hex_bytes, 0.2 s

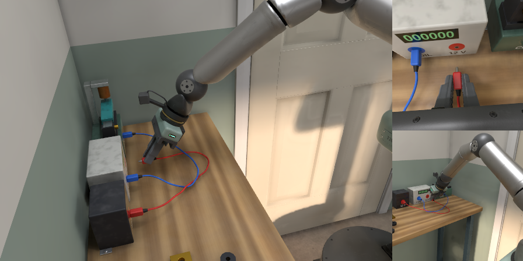R -150 486 650, -55 82 -14, -25 0 97, 13. Camera 1351, -3 54 84, 100 5 0

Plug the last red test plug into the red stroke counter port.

84880E822800800800FFF
